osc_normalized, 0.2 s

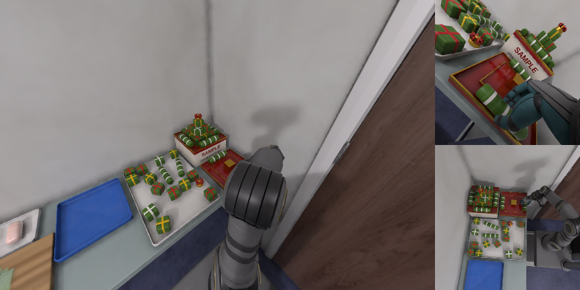R 291 -288 33, 0 0 -100, 100 1 0, 24, tips 13 21 104, 18 57 105, 3 57 106. Base. Camera 6 102 560, 62 -51 -59, -64 -77 0

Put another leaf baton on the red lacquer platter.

[0.000, 0.000, 0.000, 0.000, 0.000, 0.000, 0.34, -0.003, -0.052, 0.008, 0.001, 0.026, 0.003, 0.000, 0.023, 0.004, 0.000, 0.000, 0.000]
